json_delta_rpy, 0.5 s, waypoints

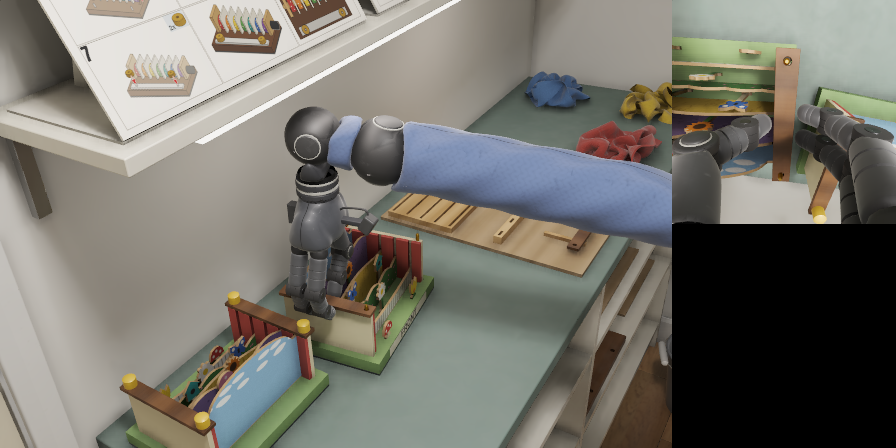R 870 -653 938, 2 1 -100, 61 79 2, 26, tips 0 -25 177, 15 23 178, -15 24 178. Base. Camera 970 212 1595, -12 -84 -52, -98 19 -7

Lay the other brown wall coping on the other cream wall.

{"arm": {"position": {"x": -2.3, "y": -1.3, "z": 22.5}, "rotation": {"roll": -0.5, "pitch": 0.5, "yaw": 0.6}, "grip": 0.19, "thumb": {"thumb_x": 0.0, "thumb_y": -0.4, "thumb_z": 0.0}, "index": {"index_x": 0.0, "index_y": 0.6, "index_z": 0.0}, "middle": {"middle_x": 0.0, "middle_y": 0.6, "middle_z": 0.0}}, "base": {"forward": 0.2, "left": 0.2, "turn_left": 0.0}}
